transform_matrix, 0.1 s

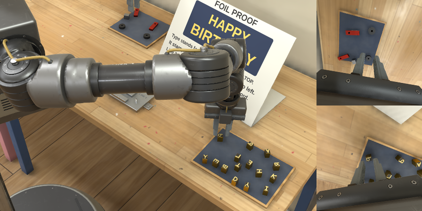R 561 -326 55, 0 0 -100, 86 -52 0, 23. L 563 281 123, 0 0 -100, -91 -41 0, 23. Base. Camera -10 -1035 1055, 32 63 -71, 89 -45 1
right matrix: 0.517 0.856 -0.003 0.561 0.856 -0.517 -0.004 -0.326 -0.005 -0.001 -1.000 0.055; gripper: 0.023
left matrix: 0.406 -0.914 -0.004 0.563 -0.914 -0.406 0.000 0.281 -0.002 0.003 -1.000 0.123; gripper: 0.023
base: 0.000 0.000 0.000

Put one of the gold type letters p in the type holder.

right matrix: 0.517 0.856 -0.002 0.561 0.856 -0.517 -0.004 -0.327 -0.005 0.000 -1.000 0.051
left matrix: 0.406 -0.914 -0.003 0.563 -0.914 -0.406 0.001 0.281 -0.002 0.003 -1.000 0.123
